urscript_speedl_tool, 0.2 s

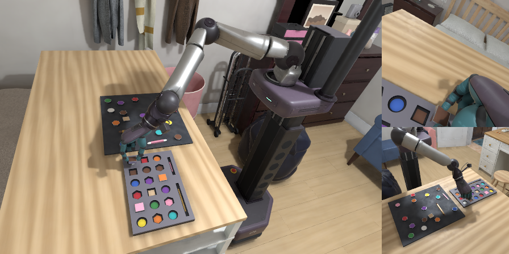R -119 636 553, 1 98 -18, -96 -4 -28, 12, tips 15 28 125, 15 67 125, 7 44 65, -10 42 58, -22 41 53. Base. Camera 1591, 9 64 76, 99 -14 0

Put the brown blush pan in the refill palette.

speedl(in_tool([0.073, 0.009, 0.043, 0.03, 0.11, -0.13]), a=5)
rq_move(255)
set_thumb([0.000, 0.000, 0.000])
set_index([0.000, 0.000, 0.000])
set_middle([0.000, 0.000, 0.000])
set_ring([0.000, 0.000, 0.000])
set_little([0.000, 0.000, 0.000])
set_base([0.000, 0.000, 0.00])
